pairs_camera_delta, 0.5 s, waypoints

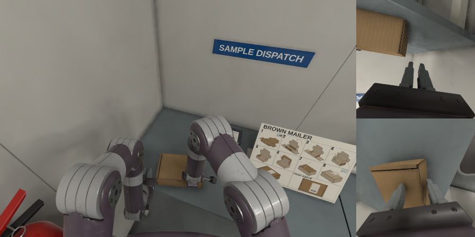R 66 296 848, 2 42 91, -5 91 -42, 55. L -149 260 839, 5 -34 94, -100 -5 3, 16. Base. Camera 877, 0 -72 -70

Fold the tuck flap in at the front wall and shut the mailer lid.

R: position x=-3 y=-27 z=-33 rotation rx=+2.8 ry=+0.2 rz=+1.4 grip=-1 | L: position x=+6 y=-13 z=+3 rotation rx=-4.5 ry=-1.9 rz=+7.6 grip=-10 | base forward=+0 left=+0 turn_left=+0.0
